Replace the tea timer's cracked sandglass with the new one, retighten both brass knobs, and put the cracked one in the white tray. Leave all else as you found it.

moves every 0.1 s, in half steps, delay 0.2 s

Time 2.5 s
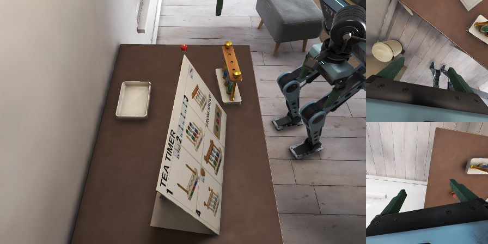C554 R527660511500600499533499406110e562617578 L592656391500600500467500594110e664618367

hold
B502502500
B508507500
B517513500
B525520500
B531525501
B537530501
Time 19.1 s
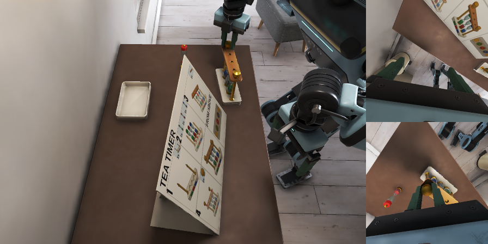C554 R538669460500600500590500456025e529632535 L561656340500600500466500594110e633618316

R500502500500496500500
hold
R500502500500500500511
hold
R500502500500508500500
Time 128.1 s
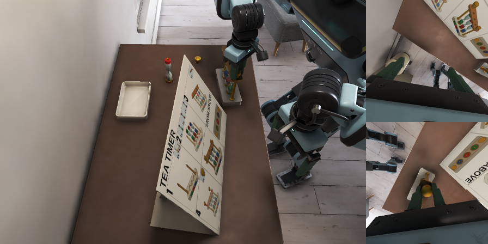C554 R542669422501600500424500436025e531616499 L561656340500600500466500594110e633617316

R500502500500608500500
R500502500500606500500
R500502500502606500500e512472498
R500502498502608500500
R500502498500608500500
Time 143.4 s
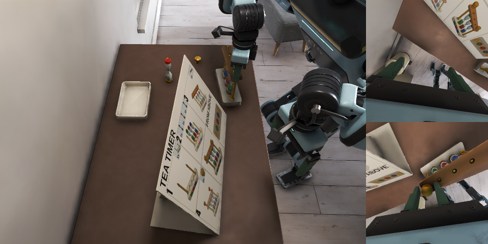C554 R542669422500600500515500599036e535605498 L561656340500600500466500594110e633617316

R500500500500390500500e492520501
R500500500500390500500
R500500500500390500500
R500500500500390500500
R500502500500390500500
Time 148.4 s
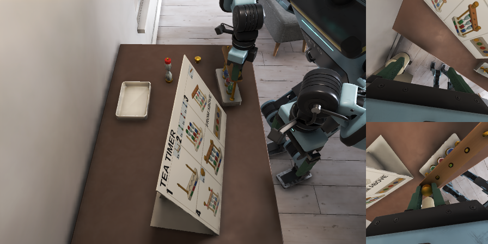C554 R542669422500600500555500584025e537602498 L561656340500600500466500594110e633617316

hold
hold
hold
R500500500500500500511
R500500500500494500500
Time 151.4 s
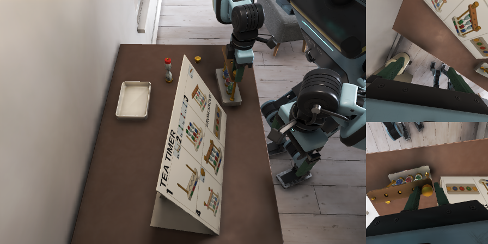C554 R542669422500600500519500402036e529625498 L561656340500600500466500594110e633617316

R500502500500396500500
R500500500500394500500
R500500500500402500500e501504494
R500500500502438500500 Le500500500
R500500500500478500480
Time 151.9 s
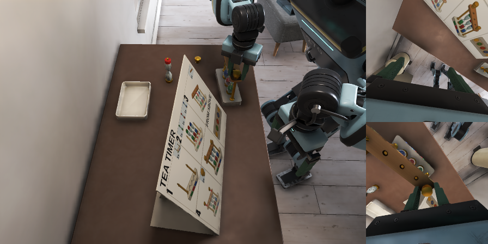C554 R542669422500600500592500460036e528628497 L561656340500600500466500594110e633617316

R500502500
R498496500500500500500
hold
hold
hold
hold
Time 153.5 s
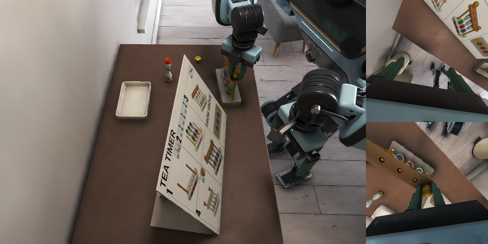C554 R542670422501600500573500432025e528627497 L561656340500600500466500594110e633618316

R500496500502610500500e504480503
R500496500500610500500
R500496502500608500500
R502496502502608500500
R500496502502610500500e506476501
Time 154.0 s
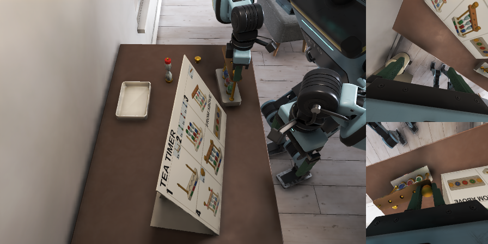C554 R542670422501600499481499402025e529623498 L561656339500600500466500594110e633617316

R500496502502610500500
R500496502502610500500
R500496502502610500500
R500498502502610502500e508474501
R502498502502610502500
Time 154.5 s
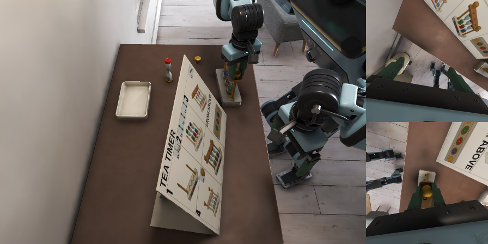C554 R542669422501600499411500455025e530618499 L561656339500600500466500594110e633617316

R502498502500610502500
R500496502500604500500e510472501
R500496502500584500500
R500496502502562502500
R500498500502548502500
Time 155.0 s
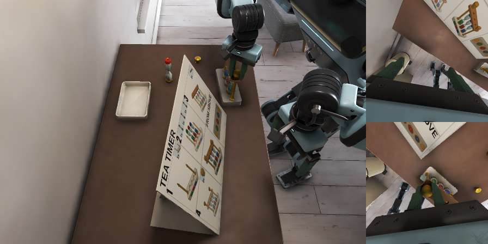C554 R542670422500600499420501559025e532612499 L561656339500600500466500594110e633617316

R500496502502546500500
R500496502500546500500
R500496502500546500500
R502496500502546500500
R502496500502544502500
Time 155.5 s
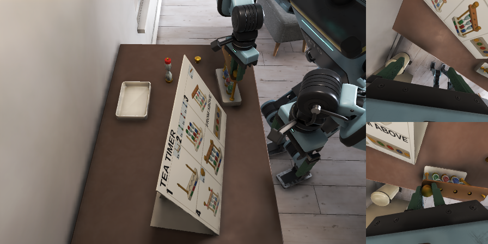C554 R542670422500600499458501591025e533609499 L561656339500600500466500594110e633617316

R500500500500494500500
hold
hold
hold
hold
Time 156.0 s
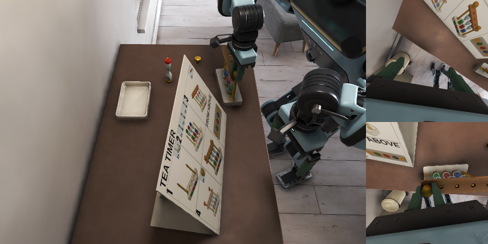C554 R542670422500600500472500596025e533609499 L561656340500600500466500594110e633617316

R498498502500514500500
R498498502500530500500
R502498500500538500500
R502498500500538500500
R502498500500526500500
hold
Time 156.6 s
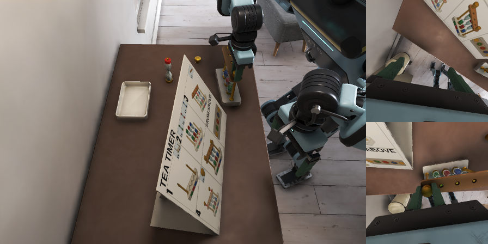C554 R541670422500600500485500599025e534608499 L561656339500600500466500594110e633617316

hold
hold
hold
R502498500500502500517
hold
hold
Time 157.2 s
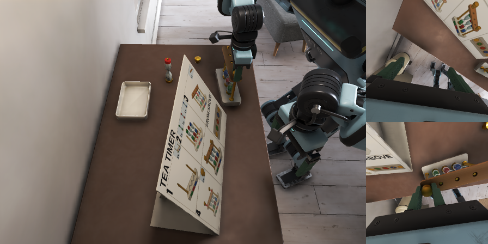C554 R542670422500600500499500600025e534607499 L561656339500600500466500594110e633617316

R500496500
R498476502
R495456507500494500500
R481454536500474500500
R465464568500452500500e492500574
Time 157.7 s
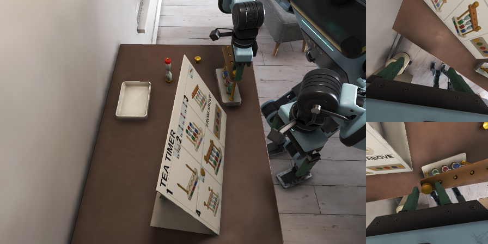C554 R542666422500600500499500600042e534606499 L561656339500600500466500594110e633617316

R454476589500438500500e490510589
R451484594500430500500e491520596
R451502596500426498500e494530594
R451520594502424498500
R456542587502424500500
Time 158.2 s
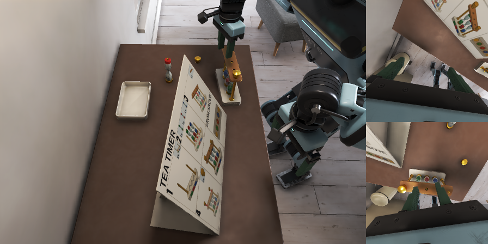C554 R531659442500600499451501587042e533607517 L561656340500600500466500594110e633617316

R459558577500424500500
R462574570500426500500
R465580566500430500500
R469584565502430500500e511544556
R469580563500432500500
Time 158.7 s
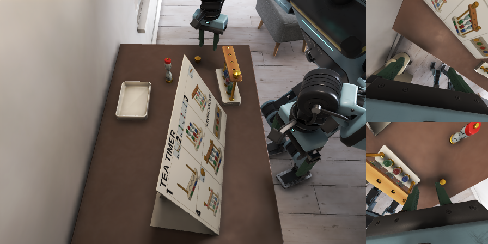C554 R520673463500600499406501535042e532621538 L561656340500600500466500594110e633617316

R473570553500442500500
R478556543500454500500
R484536528500468502500
R492522517500482502500
R497510508500492500500
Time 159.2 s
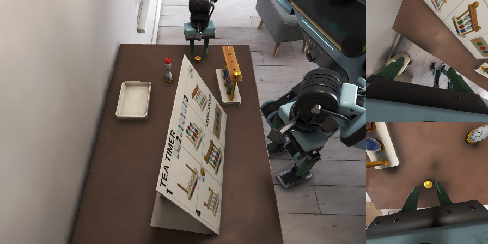C554 R512691477501600500401500484042e535632550 L561656340500600500466500594110e633617316

hold
hold
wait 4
R500502498
hold
R500502500
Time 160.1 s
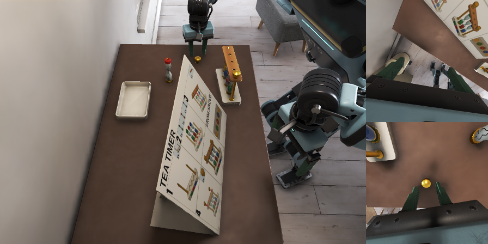C554 R512693479500600500402500478042e536633552 L561656340500600500466500594110e633617316

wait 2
R502520498
R502538498
R502544498
R500536500
R500522500
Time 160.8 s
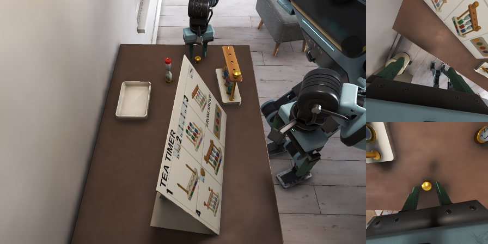C554 R512698479500600500402500478042e535635552 L561656340500600500466500594110e633617316

R500508500500500500474
hold
hold
hold
hold
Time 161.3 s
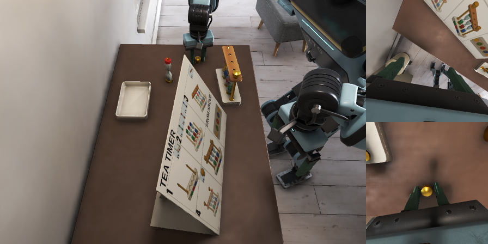C554 R512703478500600500402500478028e535638551 L561656340500600500466500594110e633617316

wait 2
R504474497500484500500
R509446493500464500500e500474498
R513432490500436500500e501466496
R520432485500416500500e499470492
R522432483500406500500e495474489
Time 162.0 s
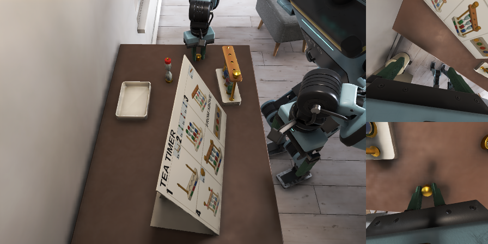C554 R513697478500600499406500466025e535635551 L561656340500600500466500594110e633617316

R524434483502404500500e498476488
R522432483500404500500e498472486
R522432483500404498500e498474486
R522432483500404498500e498474486
R525436481500404498500e496476481
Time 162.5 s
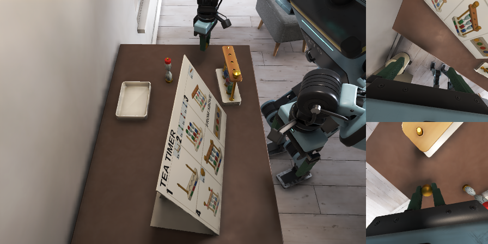C554 R519679474500600500463500407025e535628549 L561656339500600500466500594110e633617316

R529444478500402500500
R536456474500404500500
R542472469500404500500
R547484464500406500500e489492464
R547496466500418498500e490492468
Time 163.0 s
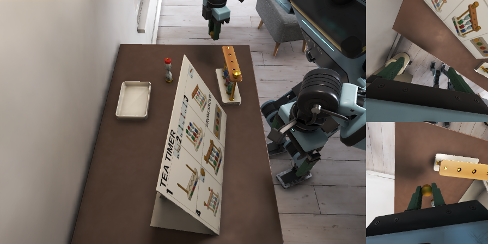C554 R526665469500600500542500409025e534622544 L561656340500600500466500594110e633617316

R540498471500436498500
R527500481500456500500
R515500490500474500500
R507502495500488500500
hold
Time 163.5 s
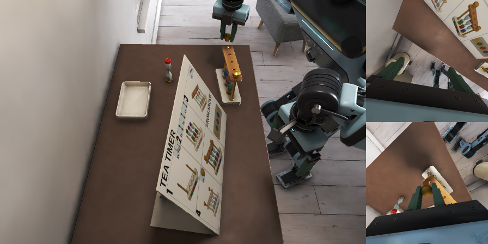C554 R537662461500600500593500463025e531621536 L561656339500600500466500594110e633617316

hold
hold
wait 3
R500512500
R502524500
R502526500
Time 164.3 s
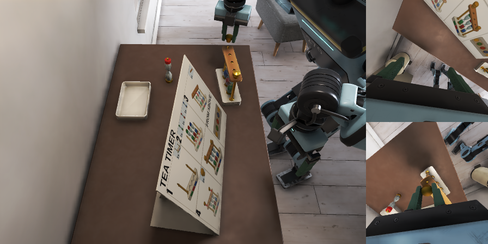C554 R538662460500600500595500468025e531622535 L561656340500600500466500594110e633617316

R502520500
R500510500
hold
R500500500
hold
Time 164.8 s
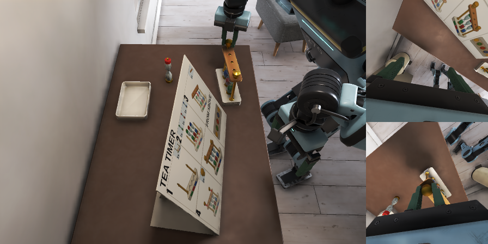C554 R539667460500600500595500468025e530624535 L561656340500600500466500594110e633617316

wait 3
R500502500
R500504500
R500506500
R500506500
R500508500
R500508500
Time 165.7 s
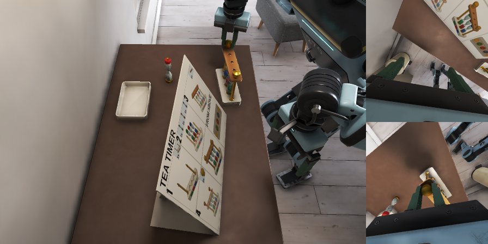C554 R539668460500600500595500468025e530625536 L561656340500600500466500594110e633617316

R500500500
hold
hold
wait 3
R500500500500510500500
R500500500500528500500
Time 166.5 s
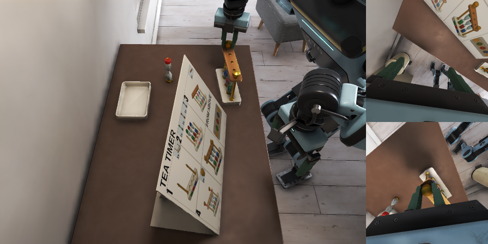C554 R539668460500600500595500468025e530625536 L561656340500600500466500594110e633617316

R500502500500560500500
R500502500500590500500e503488504
R500502500500604500500
R500502500500606500500e506480503
R500502500500606500500
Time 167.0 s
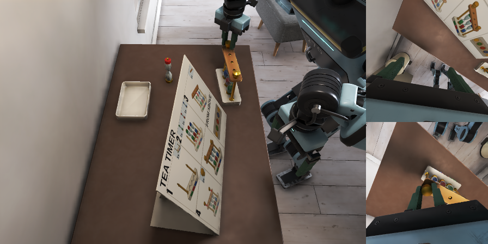C554 R539668460500600500567500426025e531624536 L561656340500600500466500594110e633617316

R500502500500608502500
R500502500500608502500e505484505
R500502500500608500500
R500502500500606500500
R500502500500606500500e506482501
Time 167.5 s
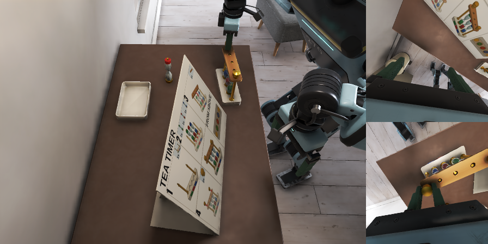C554 R539669460500600500474500403025e532620537 L561656340500600500466500594110e633617316

R500502500500608500500
R500502500500608500500e508478501
R500502500500606500500
R500502500502606500500
R500502500502608500500e506480499
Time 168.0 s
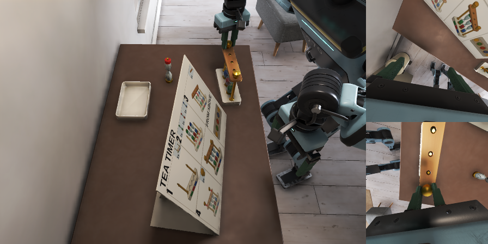C554 R539669460500600500405500469025e534615537 L561656340500600500466500594110e633617316

R500502500500608500500
R500502500500606500500
R500502500500606500500e500500498
R500502500500608500500
R500502500500608500500
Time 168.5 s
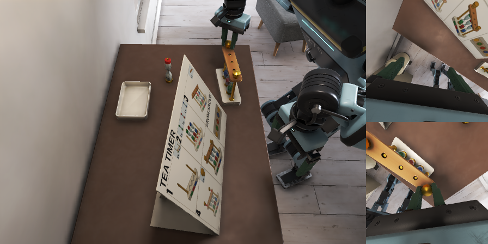C554 R539669460500600500422500562025e535610537 L561656340500600500466500594110e633617316

R500502500502606500500e498502498
R500502500502606500500
R500502500500608500500e498504500
R500502500502608500500e496506497
R500502500502606500500
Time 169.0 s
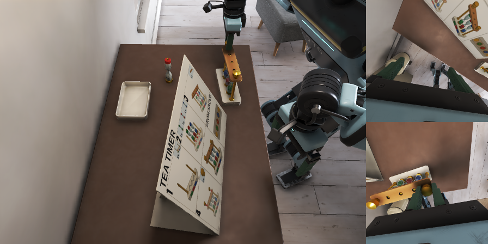C554 R539669460500600500509500600025e535610537 L561656340500600500466500594110e633617316

R500502500500600500500
R500502500500564500500
hold
hold
hold
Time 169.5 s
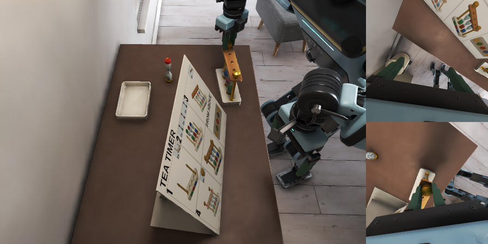C554 R539669460500600500577500564025e536609537 L561656340500600500466500594110e633617316

R500500500500500500500
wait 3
R500502500500500500511
R500502500500492500500
R500502500500454500500
R500500500500414500500
R500500500500396500500
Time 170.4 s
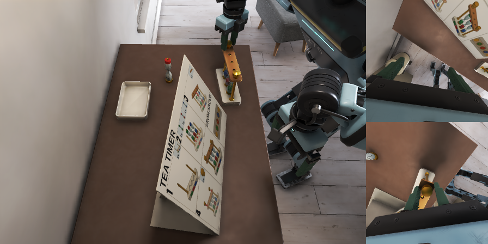C554 R539669460500600500576500565036e536609537 L561656340500600500466500594110e633617316

R500500500500394500500e494514497
R500500500500392500500
R500500500500392500500
R500500500500392500500
R498500500500392500500e496512499
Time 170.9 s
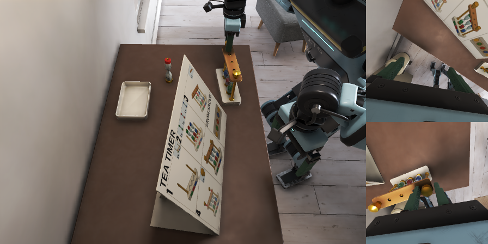C554 R539669460500600500496500600036e534614537 L561656340500600500466500594110e633617316

R500500500500392500500
R500500500500390500500
R500500500500390500500
R500500500500392498500e496514501
R500500500500392498500
